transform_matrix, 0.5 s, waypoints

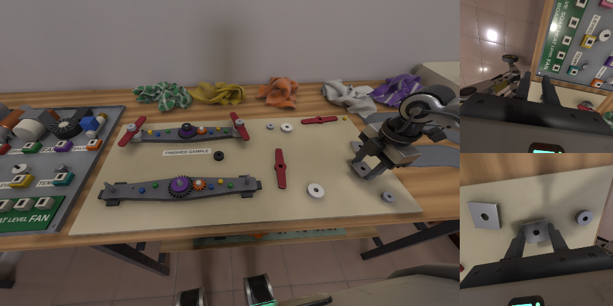R 339 -433 867, 0 0 -100, -100 -1 0, 46. L 301 429 1014, 0 0 -100, 100 -10 0, 24. Base. Head -10 49. Camera 116 -13 1270, 64 -11 -76, -17 -99 0
right matrix: 0.010 -1.000 -0.002 0.339 -1.000 -0.010 -0.004 -0.433 0.004 0.002 -1.000 0.867; gripper: 0.046
left matrix: 0.099 0.995 -0.001 0.301 0.995 -0.099 0.000 0.429 0.000 -0.001 -1.000 1.014; gripper: 0.024
base: 0.000 0.000 0.000
head: -0.170 0.862

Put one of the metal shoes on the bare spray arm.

right matrix: 0.001 -1.000 -0.003 0.339 -1.000 -0.001 -0.004 -0.424 0.004 0.003 -1.000 0.898; gripper: 0.036
head: -0.168 0.862
